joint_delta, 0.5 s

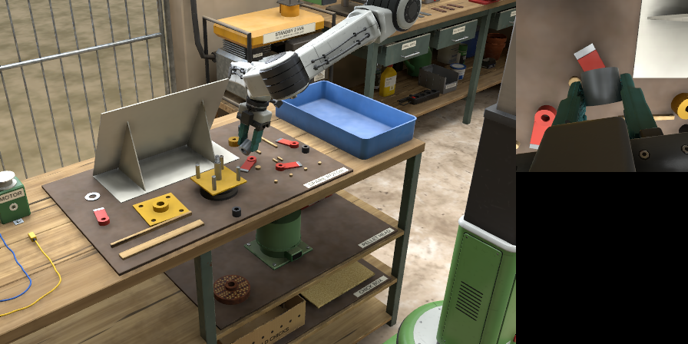R joints -93 75 113 111 -54 -74 -131, 638 246 88, 10 19 -98, 97 21 14, 40. Torso joints 580. Base. Camera -629 1198 903, 68 -53 -50, -62 -78 -1

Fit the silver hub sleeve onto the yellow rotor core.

R240450434359088645875489 B500500500
